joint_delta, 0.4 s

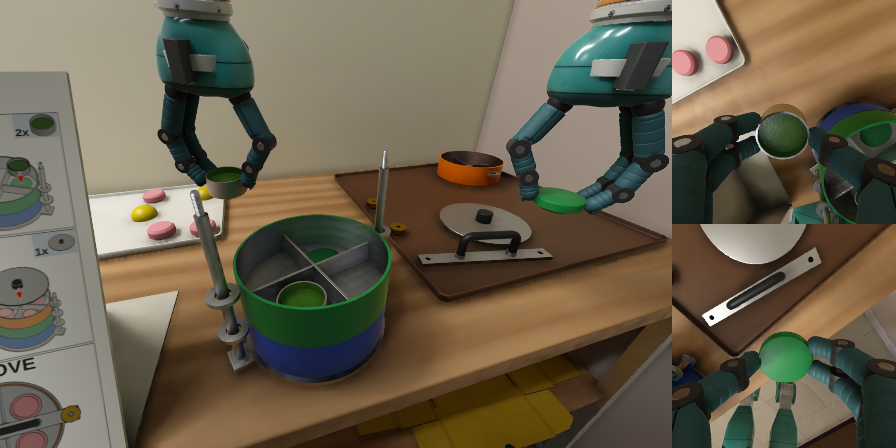R joints 102 29 -88 65 102 -80 136, 545 -30 143, 0 -1 -100, 16 -99 1, 38, tips 0 -28 145, 12 27 146, -12 27 146. L joints 110 84 -110 123 -88 70 -13, 390 313 151, 6 12 -99, 33 -94 -9, 37, tips 0 27 145, 12 -27 147, -12 -26 147. Torso joints 480. Base. Head 30 30. Camera 187 45 260, 75 43 -50, 50 -87 0

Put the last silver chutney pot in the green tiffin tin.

R497498499496500501498485t500508498i500493499m500494499 L541338528483535518704485t500490497i500508498m500508498 T501
